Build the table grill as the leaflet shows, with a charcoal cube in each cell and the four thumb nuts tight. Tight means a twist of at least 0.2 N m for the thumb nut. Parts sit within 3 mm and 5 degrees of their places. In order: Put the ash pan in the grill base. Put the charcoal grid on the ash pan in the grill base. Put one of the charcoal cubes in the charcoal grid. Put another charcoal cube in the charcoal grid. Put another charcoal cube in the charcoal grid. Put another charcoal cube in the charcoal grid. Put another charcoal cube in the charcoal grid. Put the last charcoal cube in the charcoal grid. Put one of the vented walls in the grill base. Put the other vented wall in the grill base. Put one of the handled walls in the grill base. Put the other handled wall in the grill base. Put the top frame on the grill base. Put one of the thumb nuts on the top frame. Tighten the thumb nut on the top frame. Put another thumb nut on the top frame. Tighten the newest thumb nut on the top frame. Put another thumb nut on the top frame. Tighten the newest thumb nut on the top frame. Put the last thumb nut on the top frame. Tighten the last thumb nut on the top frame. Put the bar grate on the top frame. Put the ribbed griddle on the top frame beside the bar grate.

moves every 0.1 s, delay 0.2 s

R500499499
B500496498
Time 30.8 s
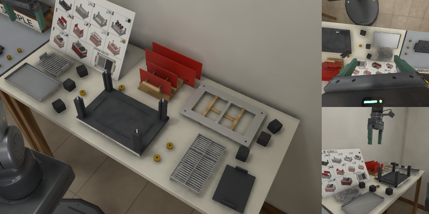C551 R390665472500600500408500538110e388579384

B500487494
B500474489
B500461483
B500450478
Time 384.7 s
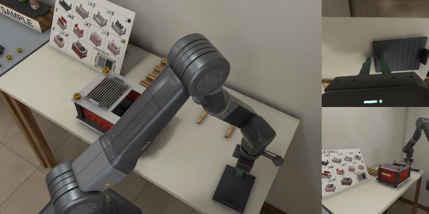C551 R574745375499600500454500411028e521611366

R499500500500500500472
hold
hold
hold
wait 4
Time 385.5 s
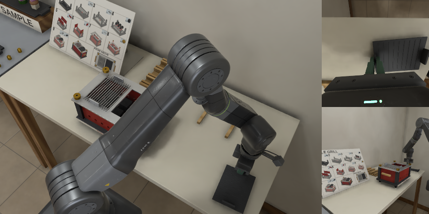C551 R574745375499600500454500411006e521611367

R498496500
R497491501
R495483503
R491477505499501500500
R485474509
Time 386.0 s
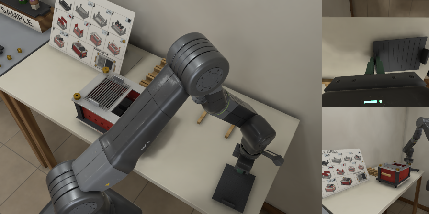C551 R574743376500600501454501411006e520610366

R478474514
R471475519
R466475523499501501500
R464473525
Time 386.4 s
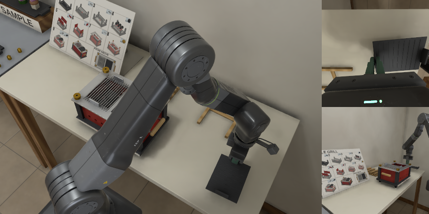C551 R565732382500600501453501412006e509601366

R463472525499501500500
R461472525499501500500
R461472526499501501500
R462472527499501501500
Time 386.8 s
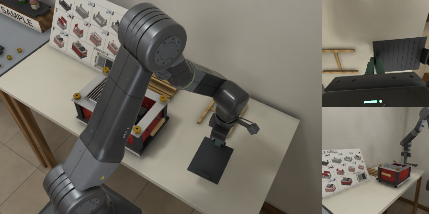C551 R549721393500600501451501413006e493593367

R461473526499501501500
R461473526
R462472526499501501500
R461474527
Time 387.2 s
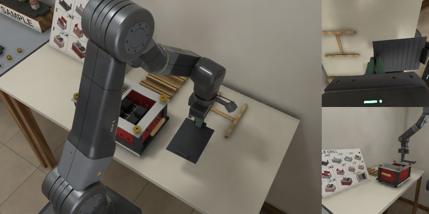C551 R533710405500600501450501414006e479586366

R460478528500501501500
R459484528500501501500
R459491528499501501500
R460496527499501501500
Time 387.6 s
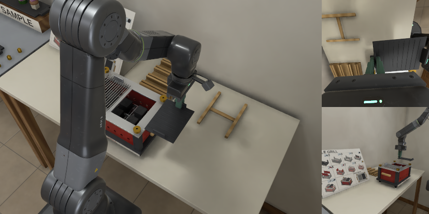C551 R518702416500600501448501414006e470584364

R463497526
R467498523500501501500
R470499520
R474501517499501501500
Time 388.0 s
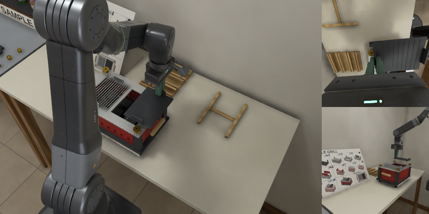C551 R500700429500600501447501415006e462583367

R479506514
R486511509
R492512504
R496511501
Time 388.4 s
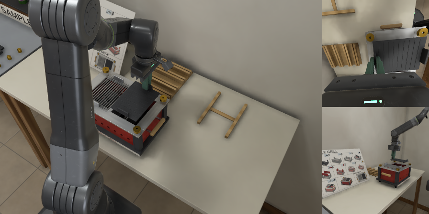C551 R491704435500600501446501416006e459585372

R498508499
R499504499
hold
hold
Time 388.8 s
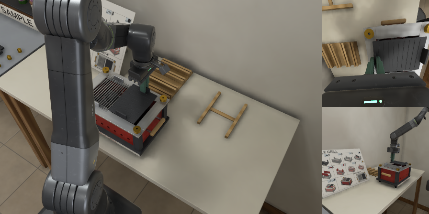C551 R490708436500600501446501416006e460586375

hold
hold
R500498498
R501498497
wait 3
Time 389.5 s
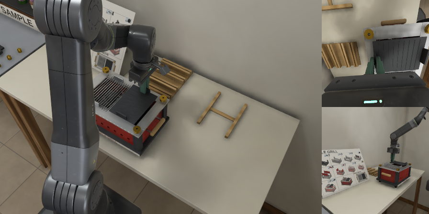C551 R490708436500600501446500416006e460586375

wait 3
R500499498
R499501498
R499503498
R499503498
R500503498
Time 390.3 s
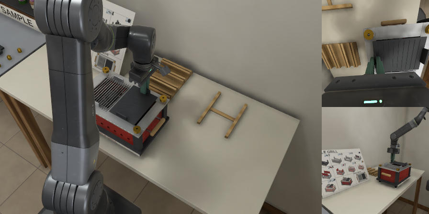C551 R490709435500600501446500416006e460586375

R500503498
R499501498
R499499498
hold
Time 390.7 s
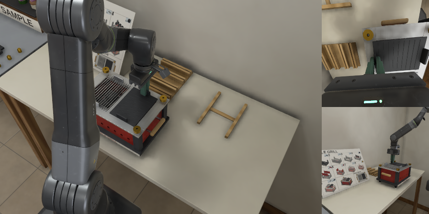C551 R490712435500600500446500416006e460587377

hold
R500500499500500499534
hold
hold
hold
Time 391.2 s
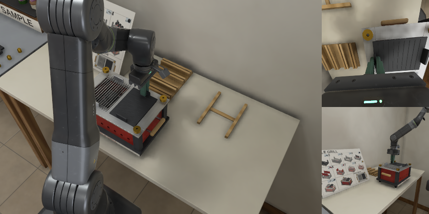C551 R490712435500600500446500416007e460587377

hold
hold
R499494499
R499484499
R498474496
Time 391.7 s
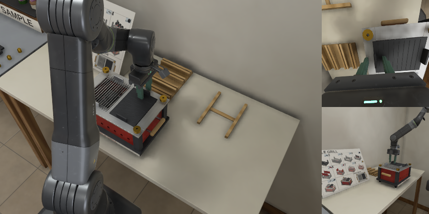C551 R490711435500600500446500416040e460587376

R494466493
R486464486
R477468478
R472472472
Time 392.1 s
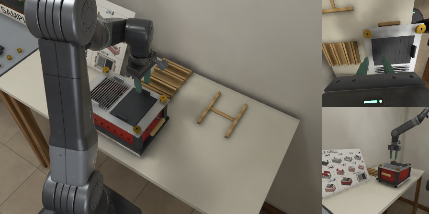C551 R487698432501600500446501416040e457582365

R470475470
R472477472
R475480475
R479484479499500501500
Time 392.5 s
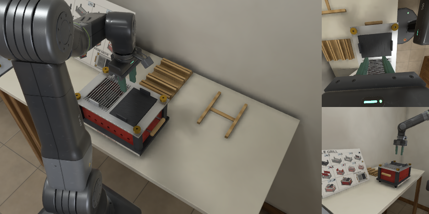C551 R474687420501600501446501416040e451577346

R483487483
R487491487
R491494491
R495496495
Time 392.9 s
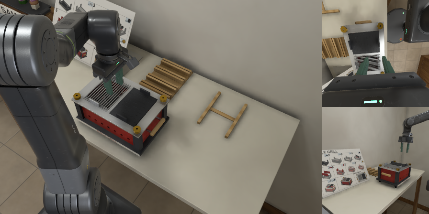C551 R467681413500600500446500416040e450576336

R498498498
hold
hold
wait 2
R500500501
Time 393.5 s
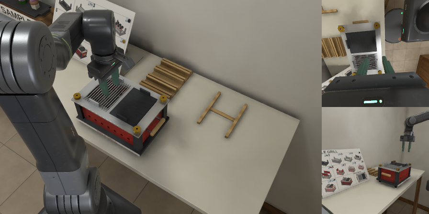C551 R465680411500600500446500416040e450576332

hold
hold
hold
hold
hold
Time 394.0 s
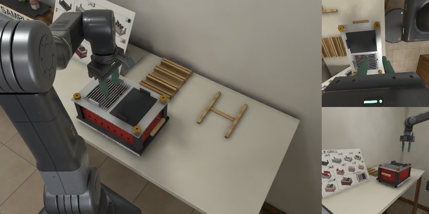C551 R465680412500600500446500416040e450576333

hold
hold
hold
hold
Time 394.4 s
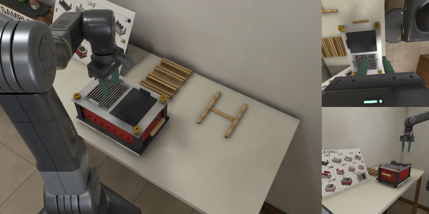C551 R465680412500600500446500416040e450576333

hold
hold
hold
hold
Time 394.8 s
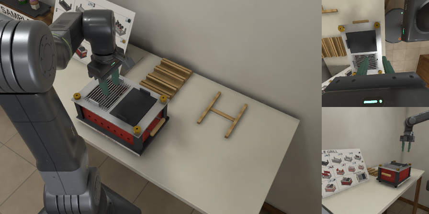C551 R465680412500600500446500416040e450576333

done
